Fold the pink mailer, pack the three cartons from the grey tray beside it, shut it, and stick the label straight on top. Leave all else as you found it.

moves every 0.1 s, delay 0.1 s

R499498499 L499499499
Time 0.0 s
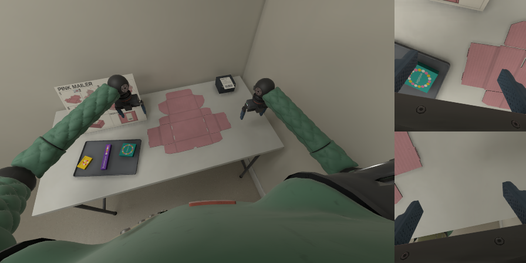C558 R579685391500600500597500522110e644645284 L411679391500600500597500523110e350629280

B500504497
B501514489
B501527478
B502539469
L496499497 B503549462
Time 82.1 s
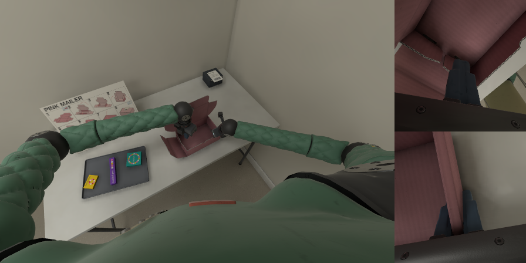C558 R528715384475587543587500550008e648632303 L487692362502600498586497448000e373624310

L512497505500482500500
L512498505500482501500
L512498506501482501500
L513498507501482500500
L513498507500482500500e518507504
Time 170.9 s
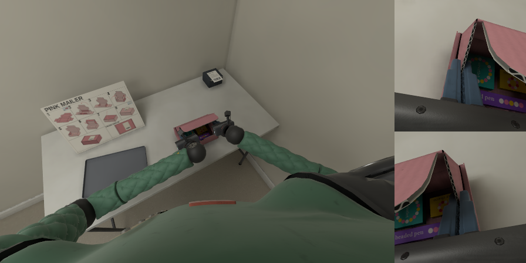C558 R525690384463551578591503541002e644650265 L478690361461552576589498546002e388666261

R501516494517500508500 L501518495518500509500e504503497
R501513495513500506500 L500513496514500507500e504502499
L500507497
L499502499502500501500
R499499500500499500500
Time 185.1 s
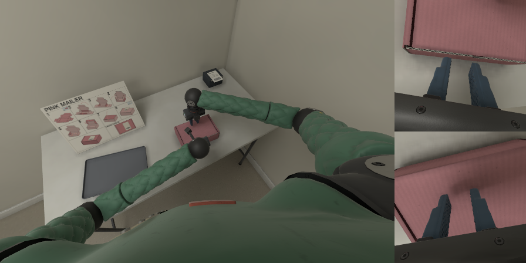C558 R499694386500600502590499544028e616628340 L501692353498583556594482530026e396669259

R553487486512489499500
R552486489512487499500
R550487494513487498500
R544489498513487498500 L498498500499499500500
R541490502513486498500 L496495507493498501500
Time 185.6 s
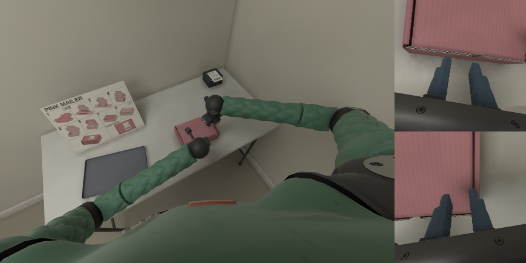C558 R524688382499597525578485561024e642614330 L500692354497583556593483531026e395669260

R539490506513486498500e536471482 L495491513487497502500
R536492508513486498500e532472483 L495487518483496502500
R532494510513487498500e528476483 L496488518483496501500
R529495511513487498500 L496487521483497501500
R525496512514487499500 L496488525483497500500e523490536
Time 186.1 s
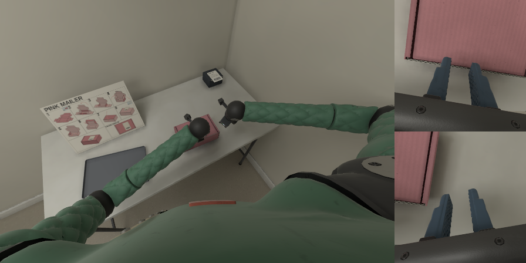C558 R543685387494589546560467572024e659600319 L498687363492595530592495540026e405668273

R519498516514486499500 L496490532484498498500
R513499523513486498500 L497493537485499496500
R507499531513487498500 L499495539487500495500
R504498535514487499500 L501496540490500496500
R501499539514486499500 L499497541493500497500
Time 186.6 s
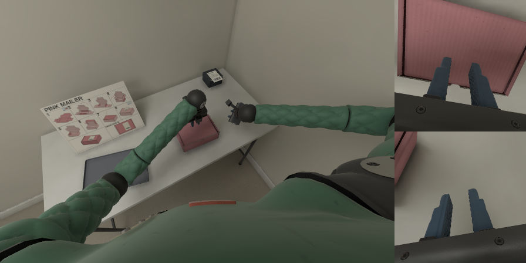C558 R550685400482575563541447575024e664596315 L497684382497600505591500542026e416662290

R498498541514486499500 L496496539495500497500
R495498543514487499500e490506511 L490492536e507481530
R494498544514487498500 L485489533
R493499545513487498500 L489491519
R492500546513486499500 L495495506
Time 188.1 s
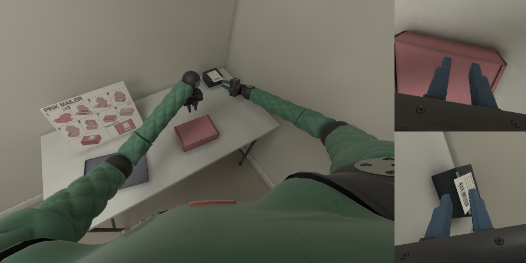C558 R544692472432527569491405528024e628633324 L493681400500600500591500542026e418654301

R496511521508494499500
hold
hold
hold
hold
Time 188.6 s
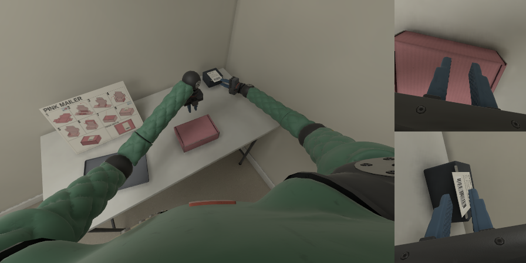C558 R543695477429522567489403521024e619638327 L493681400500600500591500542026e419654300

hold
hold
L498499499
R499497499
hold
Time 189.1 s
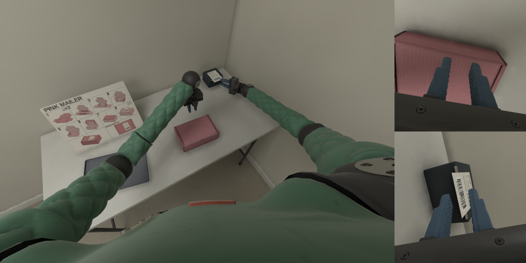C558 R543696478429523567489403521024e619638327 L493681400500600500591500542026e419654300

hold
hold
R494501509
R488505520500499500500
R485504522 L499499500
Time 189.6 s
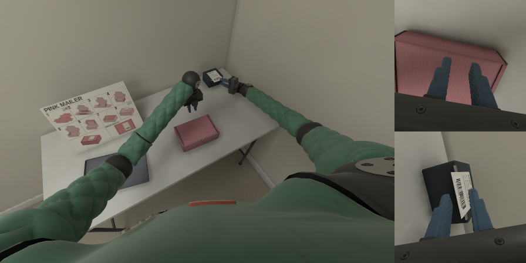C558 R540697483428522566489403521024e613638331 L493681400500600500591500542026e418654301

R489502517
R495499508
hold
R501497498
hold
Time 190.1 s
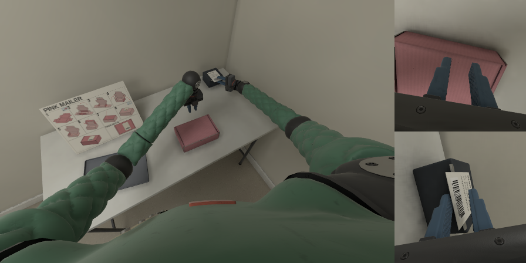C558 R538698486428522566489403521024e607637335 L493681399500600500591500542026e419654300

R499498499500500500476
hold
hold
hold
hold
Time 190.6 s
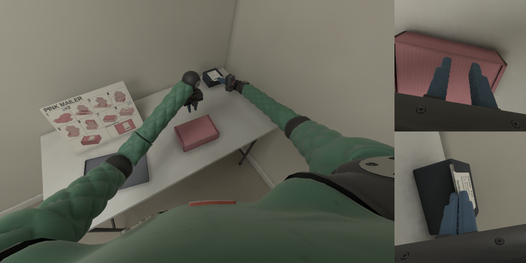C558 R538698487428522566489403521000e607637335 L493681400500600500591500542026e419654300

hold
R500496498
R501491496
R502483494
R505474489
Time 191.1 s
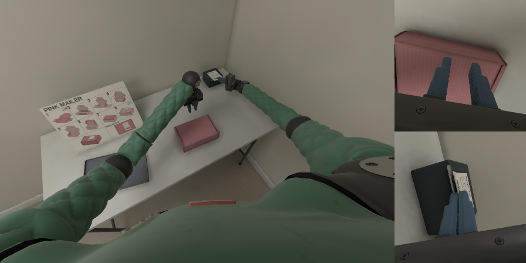C558 R539695486428523566489403522000e610636334 L493681399500600500591500542026e419654300

R506467484
R507468473
R506474461500500500500
R502483452
R497488446500500500500
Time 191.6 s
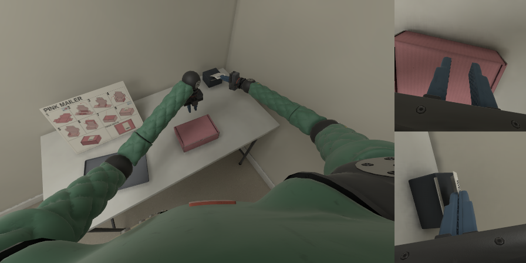C558 R541682467429523566489403522000e632630323 L493681400500600500591500542026e418654301

R494491445
R493492444
R492494444500500500500
R492494445
R491495444501501501500
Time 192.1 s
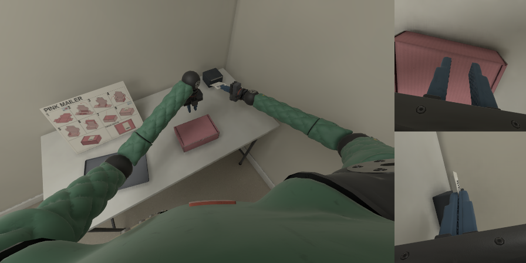C558 R538679441429524567489403522000e648628306 L493681400500600500591500542026e418654301

R490497444
R488499443500500500500
R488498445
R488499445
R487501446
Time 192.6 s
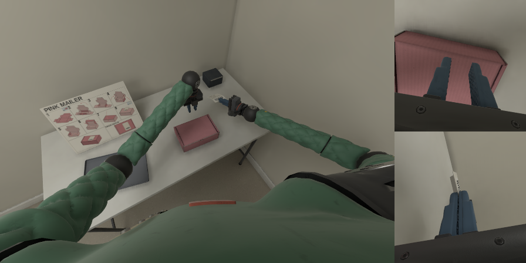C558 R532679413430523568489403522000e655630289 L493681400500600500591500542026e418654301

R485501446
R482501447
R477502451501501500500
R470503456
R465504465e486517494
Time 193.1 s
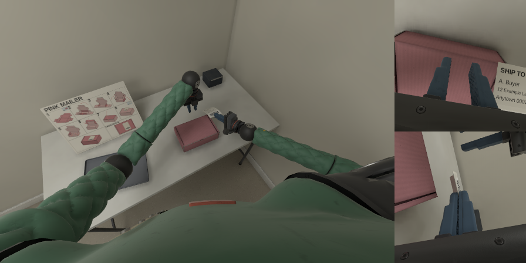C558 R521680387431523568489403522000e655636274 L493681401500600500591500542026e418654302

R463506471e483518500
R461508475500500501500e479521501
R464509477500501500500e478522500
R477504486
R491500493500500500500
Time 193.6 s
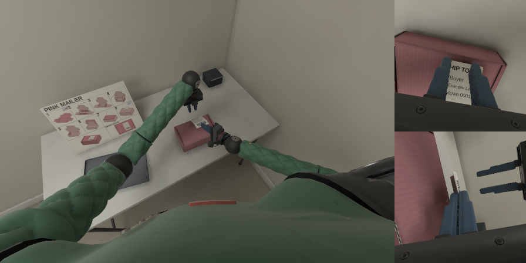C558 R504684375431523569490403522000e647646272 L493681401500600500591500542026e419654302

hold
hold
hold
hold
R499502499500499500500 L501506494
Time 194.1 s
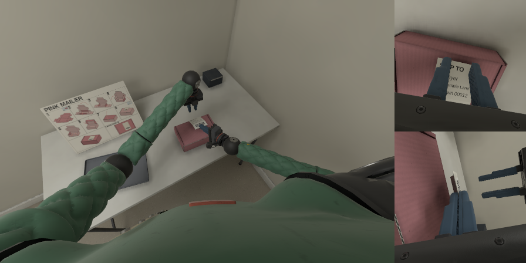C558 R504684375431523569490403522000e646646272 L493681401500600500591500542026e419654302

R500505499 L504513489
R500507498500499500500 L506517486
R500508498500499500500 L506516487
R501510496 L505514488
R501512495 L504512489
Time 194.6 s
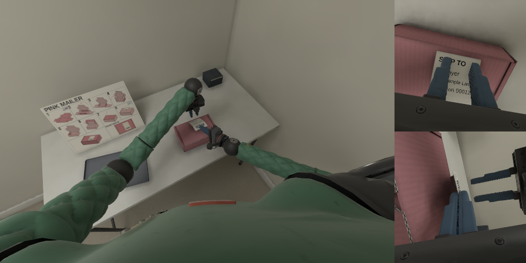C558 R504688375430523568490403522000e645648269 L496690395500600500591500542026e420658297

R501512494 L503511490
R502511495 L502511491
R501511495 L502513492
R501509496 L502513493
R501505497 L501510496
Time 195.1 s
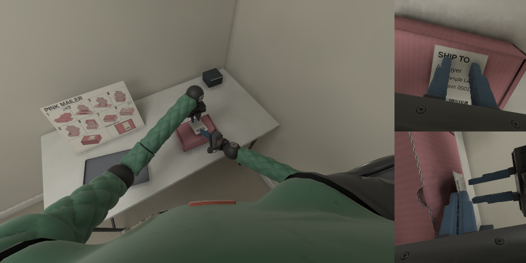C558 R505695373430523568490403522000e642652262 L498697391500600500591500542026e420661293

L500506498
L500504499
L500504499
hold
L499502499
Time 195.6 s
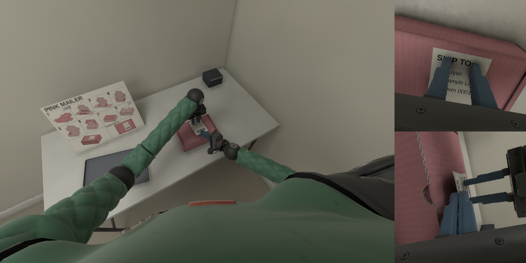C558 R506696373430523568490403522000e641652262 L498699391500600500591500542026e421661293

hold
hold
R499498499500500500512
R500497497
R503496490
R508494480
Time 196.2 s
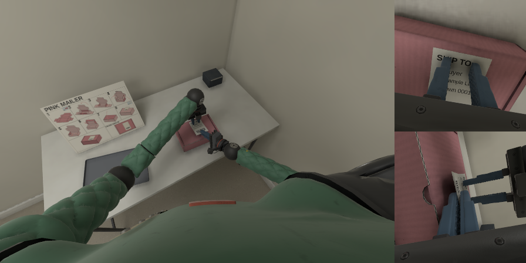C558 R506695372430523568490403522012e642652261 L498699391500600500591500541026e421661292

R513492469
R518488467 L499501498
R526488478 L502497492
R536488494 L505493485e500501498
R542489505 L508493479
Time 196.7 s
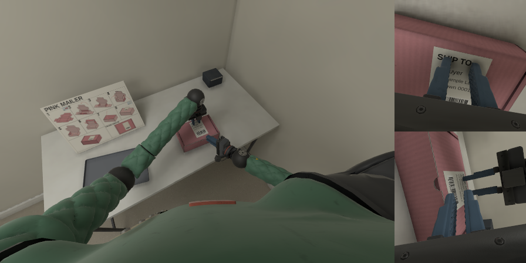C558 R518690361430523568490403522012e650645247 L499698389500600500591500542026e420662292

R542490510 L509498477
R540491514 L506505483
R540492517 L502507493
R540494520 L499505498
R540495521 L500501498
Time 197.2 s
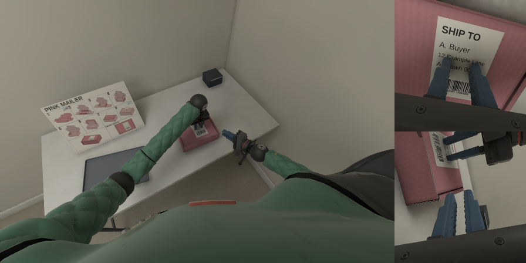C558 R540687369430523567490403522012e658636242 L502700383500600500591500542026e420664288

R538495522 L502497493
R535495521 L506493485
R521496512 L508493479
R507497503 L509497477
L506502484
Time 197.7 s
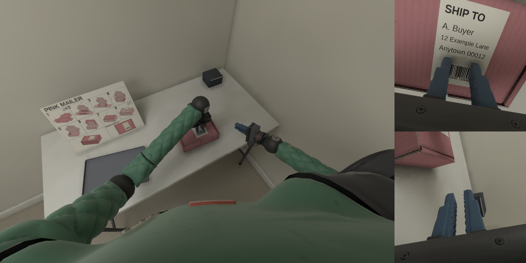C558 R554685377430523568490403522012e660633241 L505698374500600500591500542026e420666283

L502504493
L499505499
L499505500
hold
R500499499 L499500499
L499489499
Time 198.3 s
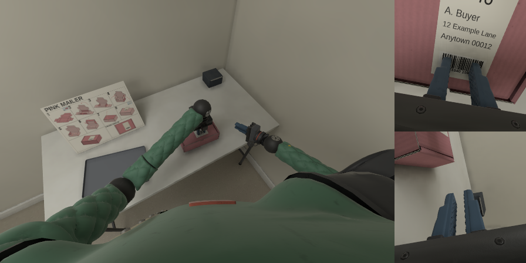C558 R554685378430523568490403522012e660633242 L505700374500600500591500542026e421667283

L499477499e501495510
L500479499
L499491499
hold
hold
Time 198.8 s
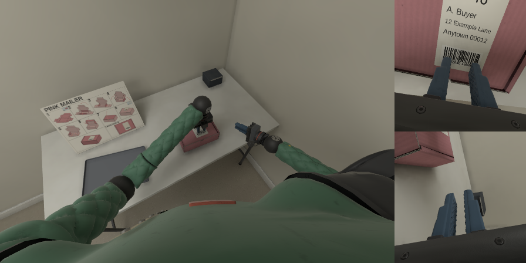C558 R554685377430523568490403522012e660633241 L505694374500600500591500542026e420666284

hold
hold
L500498499
hold
R500499498
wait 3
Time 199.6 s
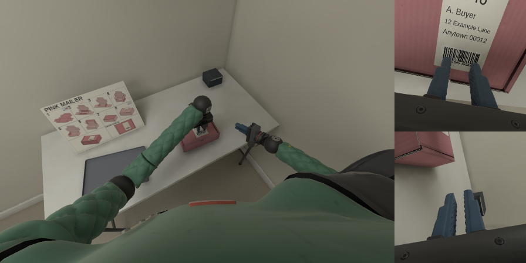C558 R554685377430523568490403522012e660633241 L506694374500600500591500542026e420666284

R503495500500500500540 L484487494500500500534
R506491500500500500540 L468476489
R506490499500500500540 L458473485
R504493499500500500540 L457477484e466496493
R503496499 L456481485500501500500e450485502
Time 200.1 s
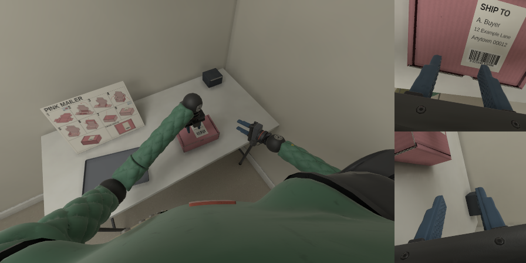C558 R557683378430523568490403522060e662631241 L490684369500600500591500542060e408666280

L455484486500502500500e434472510
L454487486500504500500e427462514
L452489486499506500500e426457512
R500498499 L454491485499508500500e441466501
L452491484499509500500e451474489
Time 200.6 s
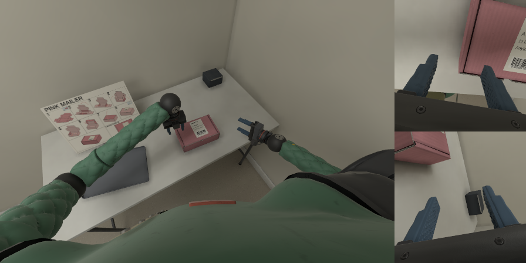C558 R558682378430523568490403522060e663630240 L465678361500600500595500532060e372648282

L454492484500509500500
L456493486500509500500
L472496490499506500500
hold
L499499500
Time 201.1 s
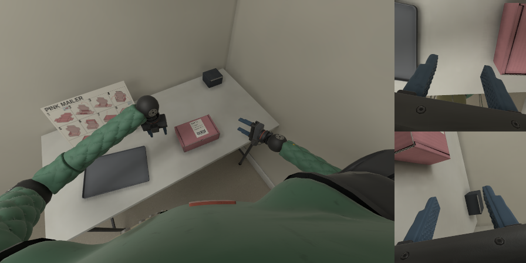C558 R558682378430523568490403522060e664631241 L450676357500600500598500522060e358641275

L500499500500500500500
hold
hold
hold
L499499499
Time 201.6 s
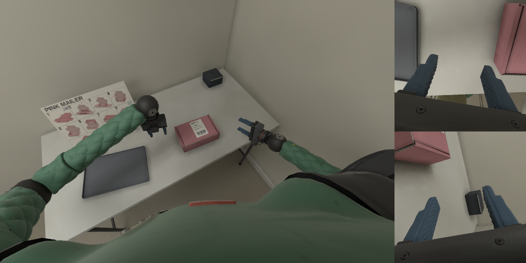C558 R558682378430523568490403522060e663631241 L450676357500600500598500522060e357641274

hold
hold
hold
hold
hold
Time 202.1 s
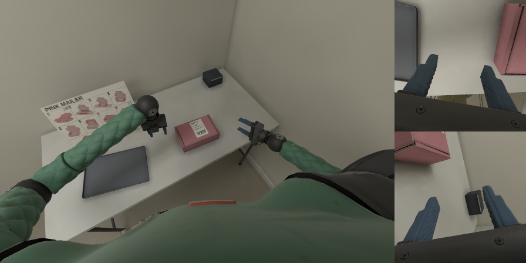C558 R558682378430523568490403522060e663631241 L450676357500600500598500522060e357641274

hold
hold
hold
hold
hold
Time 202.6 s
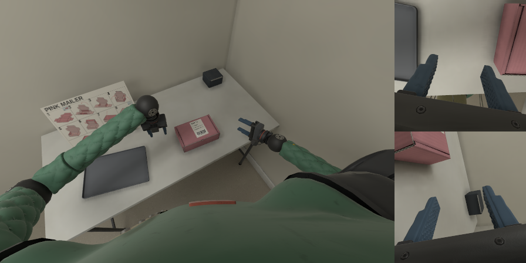C558 R558682378430523568490403522060e663631241 L450676357500600500598500522060e357641275

done
